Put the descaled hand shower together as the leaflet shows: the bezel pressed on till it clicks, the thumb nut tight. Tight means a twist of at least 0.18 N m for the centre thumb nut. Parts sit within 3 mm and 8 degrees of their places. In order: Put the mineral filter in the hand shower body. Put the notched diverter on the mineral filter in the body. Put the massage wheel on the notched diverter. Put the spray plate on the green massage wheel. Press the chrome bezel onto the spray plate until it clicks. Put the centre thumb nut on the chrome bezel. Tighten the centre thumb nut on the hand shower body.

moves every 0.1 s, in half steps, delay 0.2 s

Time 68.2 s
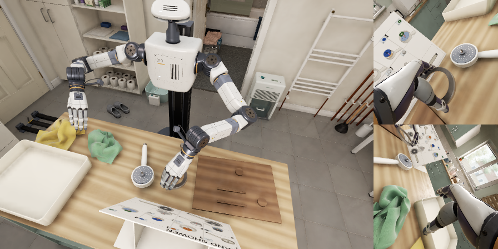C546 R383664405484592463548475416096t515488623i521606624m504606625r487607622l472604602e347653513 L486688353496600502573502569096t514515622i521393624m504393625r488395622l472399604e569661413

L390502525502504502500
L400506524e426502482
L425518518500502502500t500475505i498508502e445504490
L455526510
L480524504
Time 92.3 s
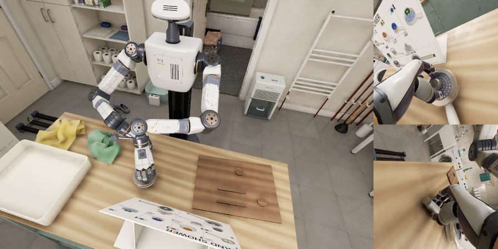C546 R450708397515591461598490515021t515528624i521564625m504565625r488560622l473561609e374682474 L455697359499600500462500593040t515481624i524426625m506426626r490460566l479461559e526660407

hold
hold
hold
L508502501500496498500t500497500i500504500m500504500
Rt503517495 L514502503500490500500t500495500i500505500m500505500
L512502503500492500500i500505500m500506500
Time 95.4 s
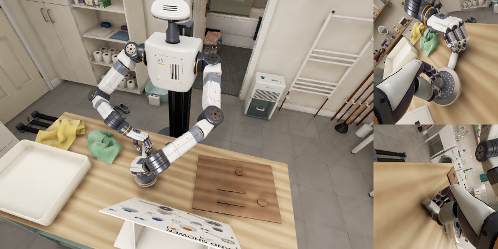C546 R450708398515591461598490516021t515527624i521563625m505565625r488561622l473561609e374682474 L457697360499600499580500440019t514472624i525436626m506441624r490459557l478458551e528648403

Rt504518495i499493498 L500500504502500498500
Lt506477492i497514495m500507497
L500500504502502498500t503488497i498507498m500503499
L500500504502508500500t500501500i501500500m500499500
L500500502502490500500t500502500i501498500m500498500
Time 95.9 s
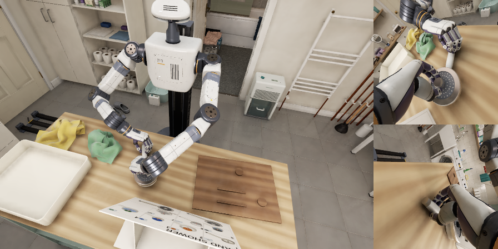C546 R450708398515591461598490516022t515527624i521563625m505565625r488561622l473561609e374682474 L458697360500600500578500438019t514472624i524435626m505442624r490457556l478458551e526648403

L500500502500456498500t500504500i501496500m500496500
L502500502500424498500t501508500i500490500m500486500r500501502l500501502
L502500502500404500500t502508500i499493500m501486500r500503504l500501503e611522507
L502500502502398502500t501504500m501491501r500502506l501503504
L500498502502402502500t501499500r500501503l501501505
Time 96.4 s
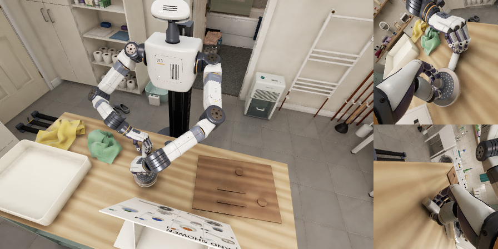C546 R450708397515591461598490516022t515527624i521563625m505565625r488561622l473561609e374682474 L458697360501600499595499467035t514480624i525428626m505432625r490458557l478459552e542652403

L498500502500406502500r500500502
L498500500498408502500r500500502l500500503
L498500500500410502500e512504503
L498498500500406500500r500500502l500500502
L498500500500400500500r500500502
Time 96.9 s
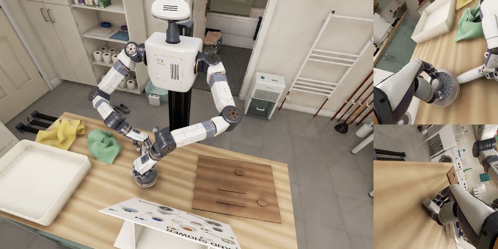C546 R450708397515591461598490516022t515527624i521563625m505565625r488561622l473561609e374682474 L458697360500600500587500549040t515481624i524426626m506426626r490460563l479461558e554652405

Rt505518494i500493498m499494498 L498500500500394500500r500500502
L498500498500392500500
L498498498500390500500r500500501e413508495
L500500500500390498500
L500500500502402498500
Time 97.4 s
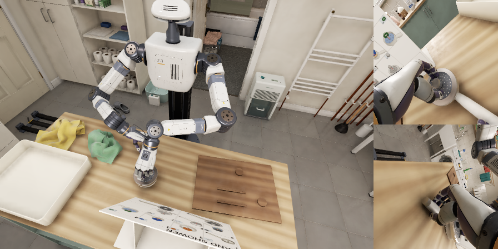C546 R450708397515591461598491516022t515527624i521563625m504565625r488561622l473561609e374682474 L458697360499600500515500599040t515481624i524426626m506426626r490460566l478461560e541655404

L500502502502420498500
L500502502502450498500
L500502502502478498500
hold
L500500502500500498500
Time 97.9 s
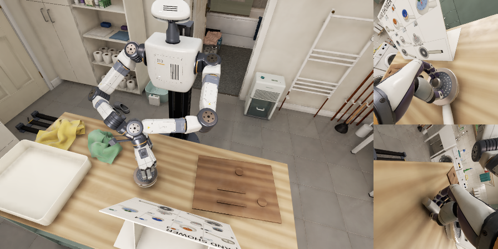C546 R450708397515591461598490516022t515527624i521563625m504565625r488561622l473561609e374682474 L458697360499600500450500587039t515481624i524426626m506426626r490460566l478461560e525657405

L500500502500500498500
hold
L502500500500498500500t500495500i500506500m500506500
L506502502500492500500
L510502501500490500500i500506500m500506500
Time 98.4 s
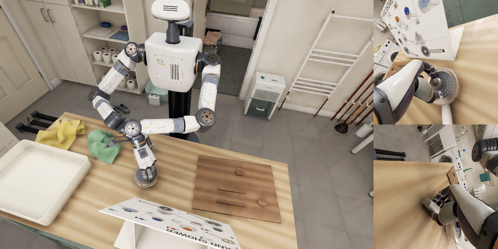C546 R450708397515591461598490516022t515527624i521563625m504565625r488561622l473561609e374682474 L458697360500600500449500586039t515480624i524427626m506427626r490460566l478461560e525657405

L506502502t500496500i500506500m500506500e502494498
L502500500500498500500i500506500m500506500
Lt500496500i500501499m500506499
Lt500501500m500506499
Lt500498499i499505499m500502499
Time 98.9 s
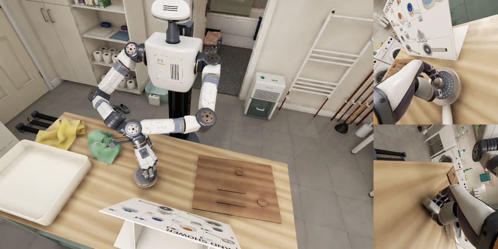C546 R450708397515591461598490516022t515527624i521563625m504565625r488561622l473561609e374682474 L459697360500600500445500583025t515475625i524434626m506437626r490460566l478461560e525656405

L500500502500508500500t501488497i498510498m500505498r500500498l501500498
L500500502500536500500t501480494i498513497m499508496r500500497
L500500500500566500500t501479494i498513496m499509496r500500497l501500497
L502500500500588500500t501478494i498515496m499509496r500500497
L502500502502602500500t501476493i498516495m500509496r500500497l500500498e596488496
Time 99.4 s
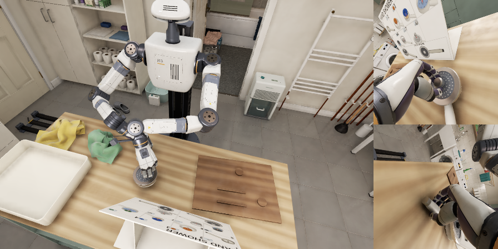C546 R450708397515591461598490516021t516528624i521563625m504565625r488561622l473561609e374682474 L459697360500600500466500594021t516473624i524435626m506440625r490460563l479461557e531656405

L502500502502610500500t501477492r500500497l500500498
L500500502500610500500i497518494m500510495r500500497l500500498
L500500504500608502500r500499497l500499498
L500500506500604502500e550480504
L500500504500598502500t501479493i497519494r500499498l500499498
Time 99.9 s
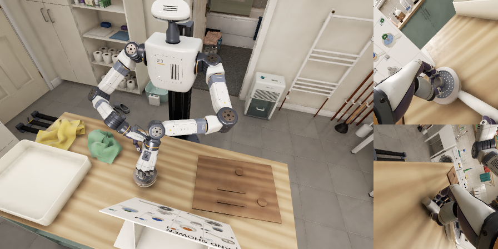C546 R450708398515591461598490516021t516528624i521563625m504565625r488561622l473561609e374682474 L459697360501600500555500584019t516471624i524433626m506439625r490460559l479460554e552654405

L500500504502592502500
L498500504502590502500
L498500504502588500500r499499499l500499499
L498500504500590500500
L500500504502598500500
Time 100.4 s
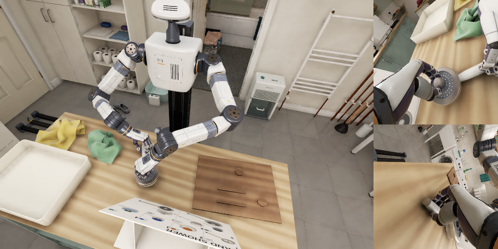C546 R450708398515591461598490516022t516527624i521563625m504565625r488561622l473561609e374682474 L459697360501600500598500518020t514471624i524435626m506439625r490459557l478459552e553652404

L500500504502602500500i497517494r500498499l500500499
L498500504502590500500e403476492
L498500504502572500500t504477492m500510496
L500500504500540500500
L502500504500516500500e484490499
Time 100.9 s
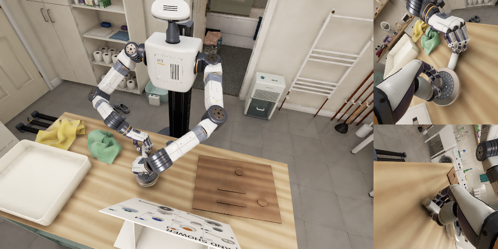C546 R450708398515591461598490516022t515527624i521563625m503565625r488562622l473561609e374682474 L459697360500600500583500443020t513472624i524436626m506440624r490457556l478458551e531649402

hold
Lt505475491i498515495m500508496
Lt505476492
L502500502502502500500t502488497i499507498m500504498
L502500502502508500500t500501500i499500500m500499500
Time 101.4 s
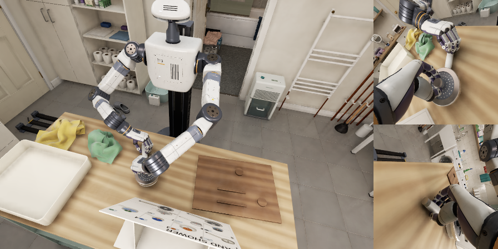C546 R450708398515591461598490516022t515527624i521563625m503565626r488562622l473561609e374682474 L459697360500600500578500438020t513473624i525436625m506441624r490457556l478458551e529647402

L502500502500490498500t500502500i499497500m500498500
L500500500500456498500t500504500i500496500m500496500
L504500500500424500500t501507500i500491500m500488500r500502502l501501502e600518502
L504500500500404500500t503507500m500487500r500501504l500501503
L502500502500400502500t502503500m500491501r500502507l501502506
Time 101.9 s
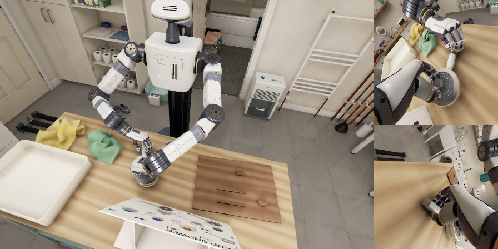C546 R450708397515591461598490516022t515527624i521563625m503565626r488562622l473561609e374682474 L459697360501600500592499460031t513478624i524431626m506434625r490457556l478459551e538649402

L498498502500404502500t501499500i500499500m500497501e575490508
Rt505518495i499494498m501493497r500495498 L498500502500410502500r500500504l500500503
L500500500500414502500m500501500r500500502l500500502e535490505
L500500500500414502500r500500502
L500500500500410500500l501501502
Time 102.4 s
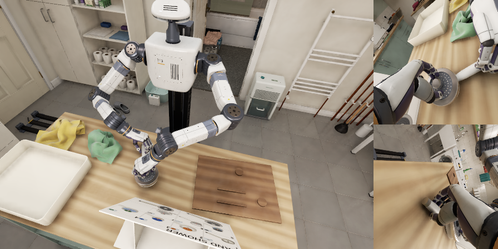C546 R450708397515591461598490516022t515527624i521563625m504565625r487561622l473561609e374682474 L459697360501600500591499541040t515480624i524426626m506426626r490459564l478460557e556648404

L498500500500404500500r500500501
L496498500500400500500r500501501
L498500498500396500500
L498500498500392498500
L500500498500390498500e405508496
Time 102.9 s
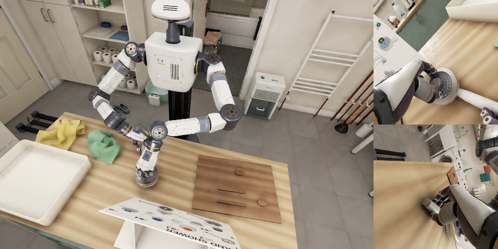C546 R450708397515591461598491516022t515527624i521563625m504565625r487561622l473561609e374682474 L459697360499600501530500595039t515480624i524426626m506426625r490460566l479461559e549649403

L500500500500398498500
L500500502500414498500
L500502504502440498500
L500502502502470498500
hold
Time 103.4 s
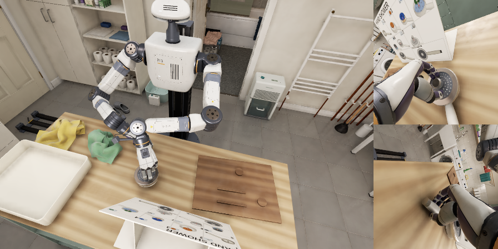C546 R450708397515591461598491516022t515527624i521563625m504565625r487561622l473561609e374682474 L459697360499600500453500588039t515480624i524426626m506426625r490460566l479461559e529652404

L500500500500498498500
hold
Lt500496500i500506500m500505500
L502502502500496500500
L506502502500490500500t500496500i500506500m500505500
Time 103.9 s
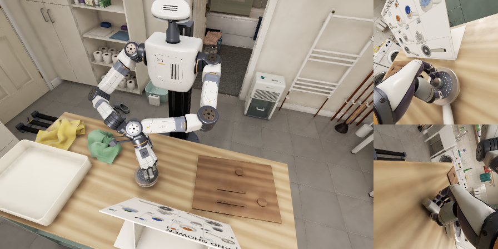C546 R450708397515591461598491516022t515527624i521563625m504565625r487561622l473561609e374682474 L459697360500600500449500586037t515479624i524428626m506427625r490460566l479461559e527652404

Lt500496500i500506500m500505500
L502500500500496500500i500506500m500505500
Lt500496500i500502499m500505500
Lt500501500m500505500
Lm500505500
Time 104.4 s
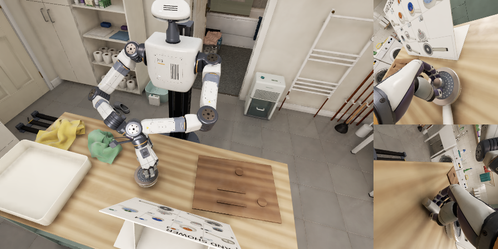C546 R450708397515591461598491516022t515527624i521563625m504565625r487561622l473561609e374682474 L460697360500600500445500583025t515475624i524434626m506436626r490460566l479461559e526653404

L500500500500504500500t500495499i499504499m500502499
L500500500500526500500t501485497i498509499m500506497r500500498l500499498e526492494
L500500500500556500500t502480495i498511498m500507496r500500497l501500497
L500500500500584500500r500500497l501500497
L500500502502600500500t501480494i498513496m500508496r500500497l501500497e594488498
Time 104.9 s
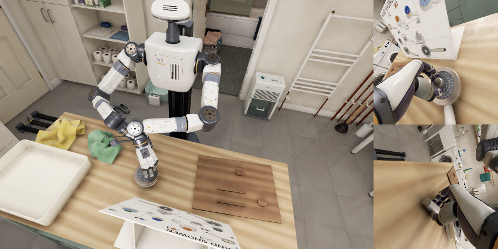C546 R450708397515591461598490516022t516527624i521563625m504565625r487561622l473561609e374682474 L460697360500600500461500592021t515473624i524434626m506439625r490460564l479461558e532651403

L500500502502608500500t501478493i498515495m500509496r500500497
L500500502500608500500t501477492i498517494m500510495r500500497l500500498
L500500504500608502500t501476492r500500497l500500498e575488508
L500500504502606502500t502477492l500499498e557478506
L500500504502598502500i497518494m499511495r500499498l500499498
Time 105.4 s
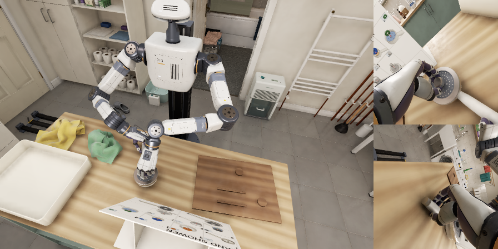C546 R450708398515591461598491516022t516527624i521563625m504565625r487561622l473561609e374682474 L460697360501600500550500587020t514471624i525434626m506439625r490460559l479461554e553649404

L498500504500592502500e514488501
Rt503518495i500494499m500494498r500496499 L498500504500588502500
L498500504500584502500t505477492r499499499l500499499
L498500504502584502500
L498500504502590500500
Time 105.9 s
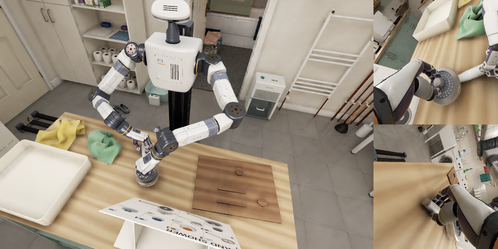C546 R450708398515591461598491516022t516527624i521563625m504565625r487562622l473561609e374682474 L460697360500600499597500524019t513471624i525435626m506439625r490459557l479460552e555647404

L498500504502598500500t506477492m500511496r500499499l500499499
L498500504502596500500
L498500504502584500500
L500500506502558500500
L500500506502528500500
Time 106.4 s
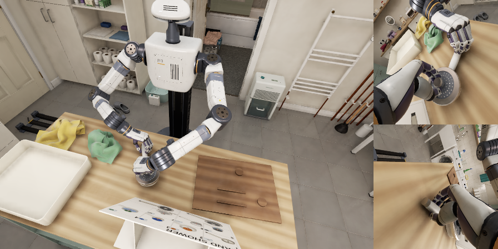C546 R450708398515591461598490516022t515527624i521563625m504565625r487562622l473561609e374682474 L460697360499600500586500448019t514472624i525435626m506440625r490458556l478458550e535648402

L502500504t506475491m500508496r500499500
hold
L500500502500502498500
hold
hold
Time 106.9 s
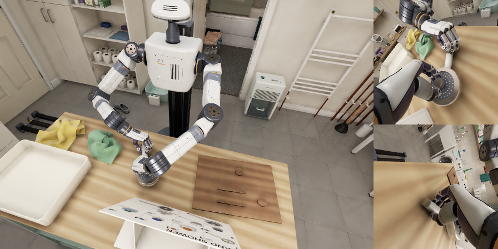C546 R450708398515591461598490516022t515527624i521563625m504565625r487562622l473561609e374682474 L460697360499600500579500438019t514472624i525436625m506440624r490457556l478458550e530647402

L502500504502504500500t505480494i497512496m500506498
Lt502493498i499504499m500502499
L500500502502478500500t500501500i500499500m500499500e534498499
L500502502500444498500t500503500i501497500m500497500
L504500502500416498500t501504500i500495500m500495500
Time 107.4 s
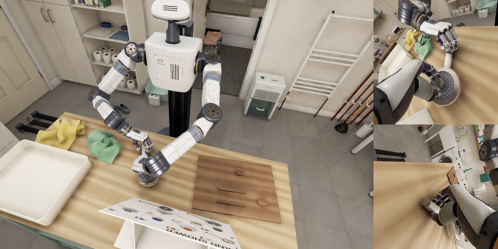C546 R450708398515591461598490516022t515527624i521563625m504565625r487562622l473561609e374682474 L460697360500600500581500441022t513474624i525435626m506440625r490457556l478458550e532647402

L502500502500404500500t502508500i500491500m500487500r500502503l500502504
L500500502502404502500i499494500m500486500r500503504l500501503
L498500502500410504500t501503500m500491500r500502506l501502505
L498500502500414502500t500499500m500499500
L498500502500416502500l500500502
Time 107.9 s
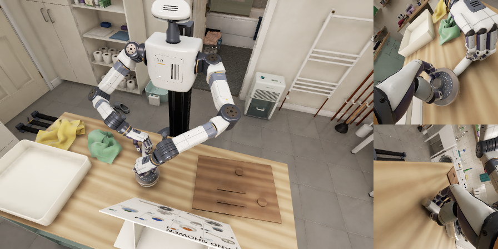C546 R450708397515591461598490516022t515527624i521563625m504565625r487562622l473561609e374682474 L460697360501600500599499515042t515482624i524426626m506424625r490460560l478460554e554647404

L498500500500416502500r500500502l500500502
L498498500500414500500r500500502
L500500500500410500500r500500502
Rr501494498 L498500500500404500500r500500502l500500502
L498502498500396500500
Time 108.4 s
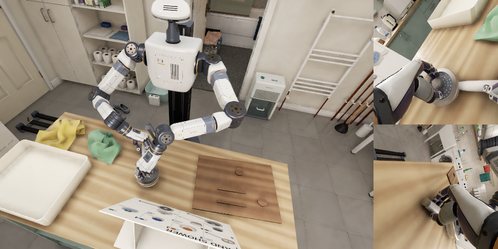C546 R450708397515591461598490516022t515527624i521563625m504565625r487562622l473561609e374682474 L460697361500600500562500579039t515480624i524426626m506426625r490460564l478461558e555645403

L498500498500392500500
L500500500500390498500l501500501e405508494
L500500500502398498500
L500500500502414498500
L500502502502440498500
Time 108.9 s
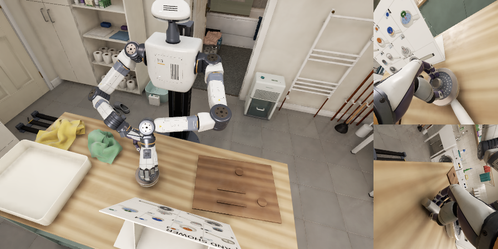C546 R450708397515591461598490516022t515527624i521563625m504565625r487562622l473561609e374682474 L460697360499600500474500597039t515480624i524426626m506426625r490460566l479461560e536648402

L500502502502468498500
hold
hold
hold
L502502502500494498500t500496500i499506500m500504500
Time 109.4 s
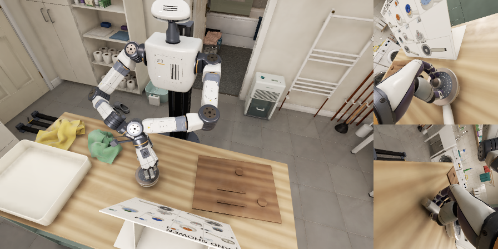C546 R450708397515591461598490516022t515527624i521563625m504565625r487562622l473561609e374682474 L460697360499600500449500586039t515480624i524426626m506426625r490460566l479461560e528650403

L506502504500490498500t500495500
L504502504500492500500i500506500m500504500
Lt500496500i500506500m500504500
L500500500t500496500i500501499m500504500
Lt500496500i500500499m500504500
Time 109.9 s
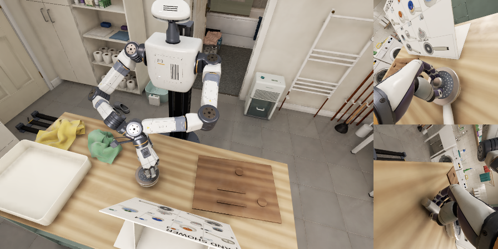C546 R450708397515591461598490516022t516527624i521563625m504565625r487562622l473561609e374682474 L461698361500600500445500583029t515475624i524433626m506431625r490460566l479461560e528650403

Lt500501500m500504500
L500500500500506500500m500504500
L500500500500530500500i500499500m500504500e530490496
L500500500500560500500m500505500
L502500500500586500500t501490498i499504499m500503498r500500499l500500499
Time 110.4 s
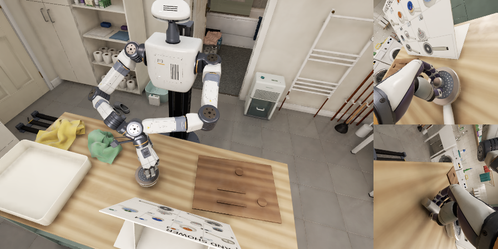C546 R450708397515591461598490516022t516527624i521563625m504565625r487562622l473561609e374682474 L461698361500600500452500588026t515475624i524432625m506437625r490460566l479461560e530650403

L500500500500600500500t502481495i499509498m500506497r500500497l500500497e590488499
L500500500500606502500t503475492i498513497m500509496
L500500502500608502500t502480493i498514496m500507497r500500497l501500497
L500500504500606502500i498518495m500506498r500500497e573486510
L498500504500604502500t501483494i498520494l501499498e551476506
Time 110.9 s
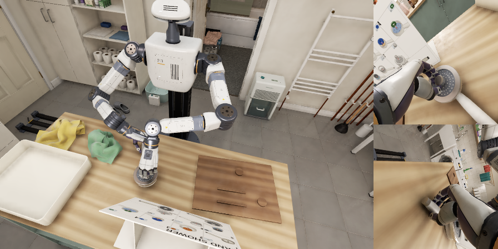C546 R450708397515591461598490516022t517527624i521563626m504565625r488561622l473561609e374682474 L461698360501600500535500594014t516465623i524429626m506444623r490460563l479460557e551647403

L496500506502596502500i498521494r500500497l500500498
L496500506502588502500m499506497l500500498
L497500508502584502500r500499497l500500498
L497502508502584500500
L495502508502584500500t505482493i498520494m500507497l500499498
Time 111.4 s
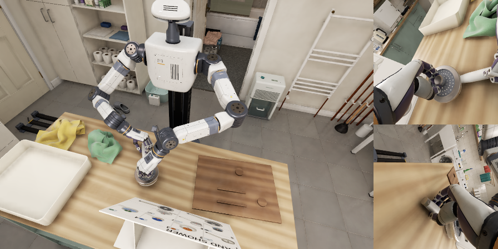C546 R450708398515591461598490516022t517527624i521563625m504565625r488562622l473561609e374682475 L461697360500600499592500538014t513466623i524430626m505443623r490460559l479460553e558644404

L495502508502590500500t506481493r499499498
L495502510504598500500
L497500510504596500500e405496490
L497502508504584500500t508479492i497516495r500498499l500499499
L499502508502558500500
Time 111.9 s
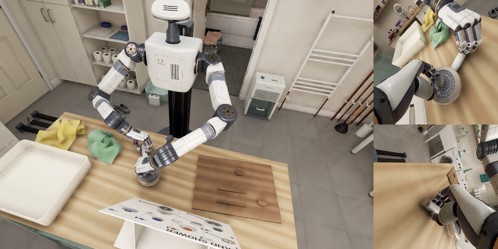C546 R450708398515591461598491517022t516527624i521563625m505565625r488563622l473561609e374682474 L461697360500600499592500461013t511467623i525434625m505445623r490459556l478459551e542647402

L499502508502530498500
hold
L500502506t509477492m501504498
hold
Lt507483495i498512497m500503499
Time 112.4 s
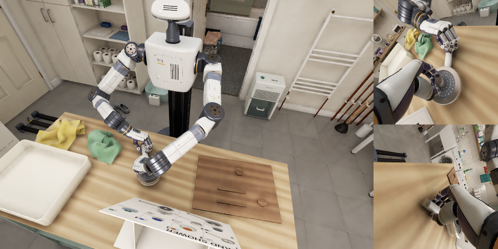C546 R450708398515591461598491517022t515527624i521563625m505565625r488563622l473561609e374682474 L461697360500600499578500438014t513468623i524434625m506445623r490457556l478458551e532646402

L500502506502504500500t502494498i499504499m499501499
Lt499501500i500499500m499499500
L500502506502478500500t499503500i500497500m500497500
L500502504502444498500t500504500i500495500m500495500
L504502504502416500500t503509500i500491500m501483501r500502504l500502504e601508504
L502500502502402502500t505510500i500496500m501480502l500501503
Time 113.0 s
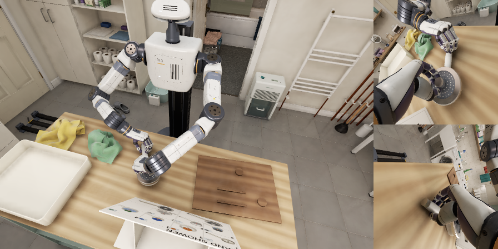C546 R450708398516591461598490517022t515527624i521563625m505565625r488563622l473561609e374682474 L460697360500600499584500445020t510472624i524432625m505443623r490457556l478458551e538647402

L500500502502402502500t505507501m501483502r500502507l501502505
L498498502502410502500t502501500m501495501r500500504
L498498502500416502500m500502500r500500502l500500502
L498500502500418502500m500504500r500500502l500500502
L498502502500420500500r500500502
